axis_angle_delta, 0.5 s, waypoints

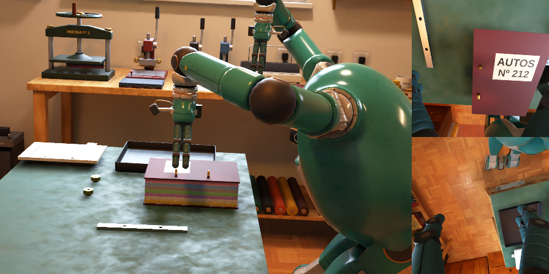R 308 -226 280, 0 0 -100, 0 100 0, 126, tips 0 -75 146, 12 74 147, -12 74 147. L 414 348 123, 1 1 -100, 23 -97 0, 126, tips 0 102 126, 12 -102 129, -12 -102 129. Base. Camera 69 1699 538, 20 -95 -25, -97 -22 5

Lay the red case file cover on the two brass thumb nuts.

right position: 0.1 0.1 0.0; rotation: -0.86 0.20 0.46 0.1
left position: -1.3 -7.1 -1.4; rotation: -0.26 0.29 -0.92 0.4; thumb: 0.0 0.1 0.0; index: 0.0 0.0 0.0; middle: 0.0 0.0 0.0
base: 0.0 0.0 0.0
